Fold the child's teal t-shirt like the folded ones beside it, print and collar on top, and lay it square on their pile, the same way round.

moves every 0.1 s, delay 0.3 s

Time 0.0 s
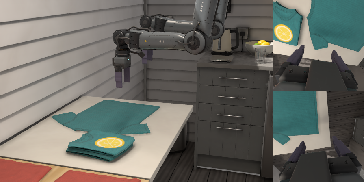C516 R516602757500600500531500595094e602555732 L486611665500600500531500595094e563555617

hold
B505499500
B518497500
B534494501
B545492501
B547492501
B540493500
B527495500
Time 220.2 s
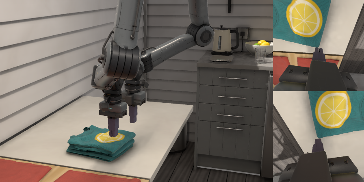C516 R498637618500600500410500543000e573552654 L480637579500600500591500458016e494551498

R508478508500500500540 L501478491499500500535
R509478510500500500540 L501479491
R511479511500500500540 L501479488
R514480513501500500536 L501479488
R515479515 L502480487
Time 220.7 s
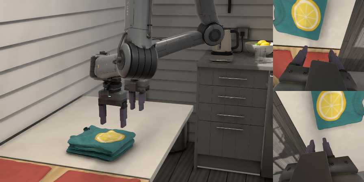C516 R503625623500600499410500543044e584550648 L480625574500600500591500458080e506551496

R516479516 L502480486500500500500
R517480516 L502480484
R514485513 L502485487
R507493507 L501493494
hold
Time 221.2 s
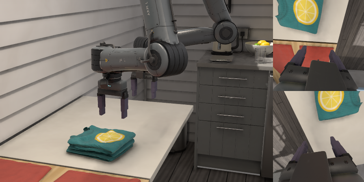C516 R511613631499600500409500543080e595546632 L481613567500600501591500458080e527549499

hold
hold
hold
hold
hold
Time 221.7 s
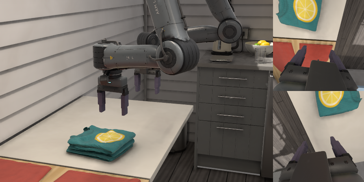C516 R513611633500600500410500543080e597545628 L481611565500600500591500458080e531548500

hold
hold
hold
hold
hold
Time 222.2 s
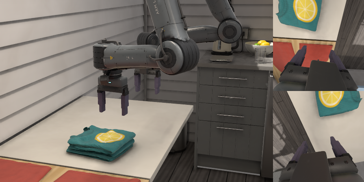C516 R513611633500600500410500543080e596545628 L481611565500600500591500458080e531549500

hold
hold
hold
hold
hold
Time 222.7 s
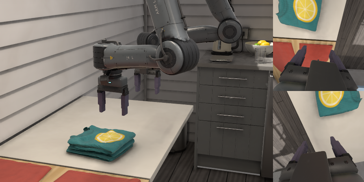C516 R513611633500600500410500543080e596545628 L481611565500600500591500458080e531549500

done
